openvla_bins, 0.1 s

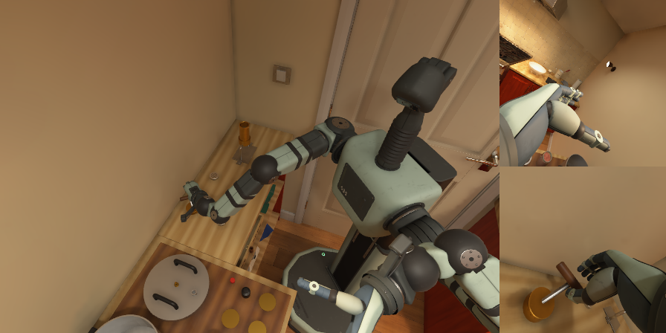R -245 117 1197, -21 33 92, -46 -86 20, 35, tips 13 16 105, 17 63 105, 4 63 105, -11 64 103. L 76 214 407, -99 -9 6, 11 -77 62, 81, tips 13 10 103, 18 -89 104, 3 -89 105, -11 -90 102. Base. Camera 1078, 0 -66 -75

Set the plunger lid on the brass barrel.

128 129 129 128 128 128 86 128 129 128 128 127 128 128 127 128 128 126 128 128 128 128 128 128 128 255 128 128 128 128 128 128 128 128 128 128 128 128 128 128 128
